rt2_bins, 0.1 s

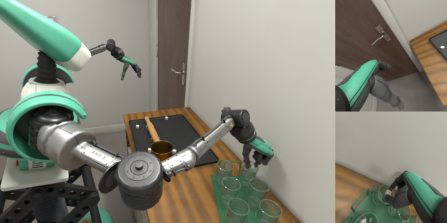R 648 -431 919, 0 0 -100, 93 -36 0, 5, tips 15 33 124, 16 60 126, 7 45 64, -9 41 56, -22 41 51. L 504 416 1022, 0 0 -100, -100 -7 0, 96, tips 15 12 123, 21 -104 125, 4 -107 126, -13 -107 122, -28 -103 103. Base. Camera 117 -775 1387, 43 79 -44, 88 -47 2

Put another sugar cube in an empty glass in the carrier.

0 128 128 128 128 128 128 236 128 128 128 128 129 128 128 128 128 128 128 128 128 128 128 128 128 128 128 128 128 0 128 128 128 128 128 128 128 128 128 128 128 128 128 128 128 128 128 128
